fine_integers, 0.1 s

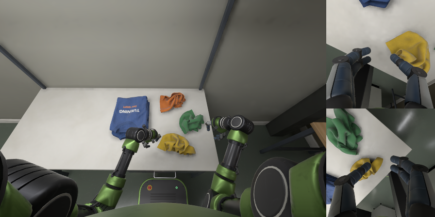R 410 -299 1040, 0 0 -100, -76 -65 0, 44, tips 0 -31 145, 12 30 147, -12 30 147. L 384 71 944, 1 -2 -100, 48 -88 2, 43, tips 0 31 146, 12 -30 146, -12 -29 146. Base. Head 0 57. Camera 102 -1 1795, 54 0 -84, 0 -100 0
41000,-29880,103987,28477,-13224,23,4351,0,-3084,14536,1151,2985,14666,-1152,2968,14681,38425,7092,94368,30270,7696,45,4326,0,3074,14555,1152,-2999,14619,-1151,-2927,14627,0,0,0,6,10000

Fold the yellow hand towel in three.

41000,-29870,103982,28474,-13222,28,4352,0,-3117,14539,1152,2949,14617,-1152,2980,14676,39353,4738,91012,29933,8168,229,4379,0,3092,14534,1152,-2954,14607,-1152,-2959,14634,7,18,1,0,10001
